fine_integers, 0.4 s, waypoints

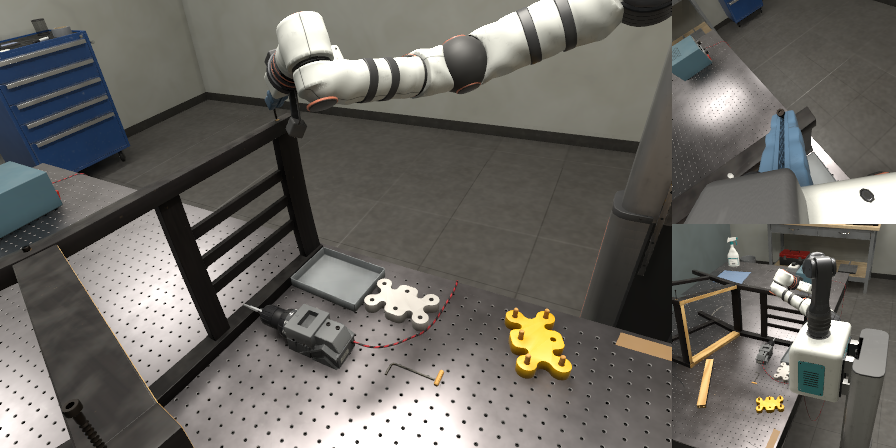R 272 -701 368, -40 -70 -59, -88 47 6, 3. Camera 876 -182 627, -68 -47 -56, -51 86 -10
27159,-70093,36819,11947,-19196,5341,269

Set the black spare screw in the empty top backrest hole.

27241,-70021,36643,11947,-19203,5344,0
